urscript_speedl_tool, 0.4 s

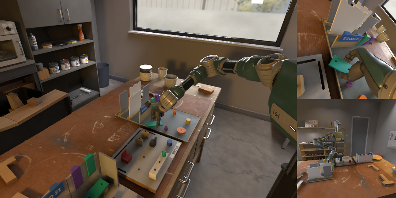R 58 614 832, -3 100 -6, -29 5 96, 38, tips 15 19 125, 24 72 126, 6 72 125, -10 41 58, -21 40 52. Base. Camera 656, 1 49 87, 100 -2 0

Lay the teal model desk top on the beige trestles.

speedl(in_tool([0.110, -0.109, -0.108, -0.04, -0.04, -0.81]), a=5)
rq_move(194)
set_thumb([0.001, -0.008, 0.001])
set_index([0.000, 0.005, 0.000])
set_middle([0.001, 0.003, 0.000])
set_ring([-0.002, 0.003, 0.000])
set_little([0.000, 0.000, 0.000])
set_base([0.000, 0.000, 0.000])
